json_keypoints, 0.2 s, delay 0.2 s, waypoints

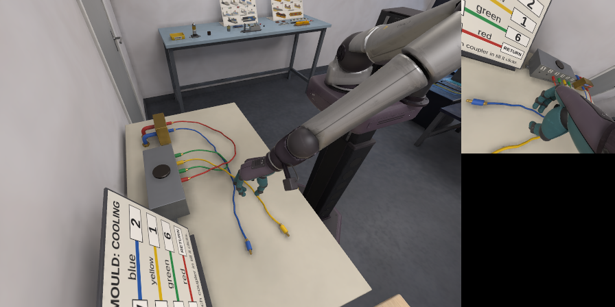R 489 177 105, 0 -1 -100, 87 -49 0, 25, tips 15 27 125, 24 67 125, 6 67 125, -10 40 66, -22 39 59. Base. Camera 673 516 648, -24 -67 -70, -94 35 -1
{"arm": {"points": [489.1, 178.4, 225.3, 469.3, 188.1, 105.2, 508.5, 166.2, 105.4], "thumb": [14.8, 26.8, 124.6], "index": [24.0, 66.8, 125.4], "middle": [5.9, 66.6, 125.3], "ring": [-10.0, 39.8, 66.2], "little": [-21.7, 38.9, 59.2]}, "base": [0.0, 0.0, 0.000]}

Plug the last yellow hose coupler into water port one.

{"arm": {"points": [452.6, 224.8, 217.6, 430.2, 227.6, 97.7, 474.5, 221.9, 97.6], "thumb": [14.8, 26.1, 124.3], "index": [24.1, 67.3, 125.9], "middle": [6.0, 67.2, 125.2], "ring": [-10.0, 39.8, 66.4], "little": [-21.0, 38.8, 58.2]}, "base": [-0.1, 0.0, 0.000]}
